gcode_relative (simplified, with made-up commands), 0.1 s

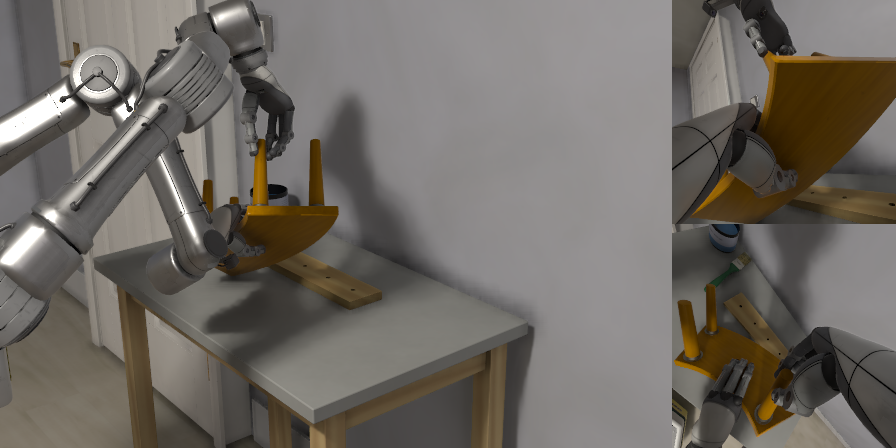R 650 29 308, -38 -29 -88, 90 10 -42, 13, tips 17 38 134, 25 67 136, 6 67 136, -11 60 132. L 644 35 138, 82 19 -54, -38 -53 -76, 25, tips 15 -31 134, 24 -72 135, 6 -73 135, -11 -72 131. Base. Camera -197 -1369 745, 55 76 -34, 81 -59 -2

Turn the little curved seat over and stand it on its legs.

T1 G91 G1 X0.0 Y0.0 Z0.0 A0.0 B0.0 C0.0 S0.0
T2 G91 G1 X1.5 Y0.5 Z-0.8 A0.0 B0.0 C0.0 S19.3
T2 M100 (thumb) 0.2 -1.3 -0.3
T2 M100 (index) 0.1 1.0 -0.3
T2 M100 (middle) 0.0 1.9 -0.5
T2 M100 (ring) 0.0 1.8 0.0
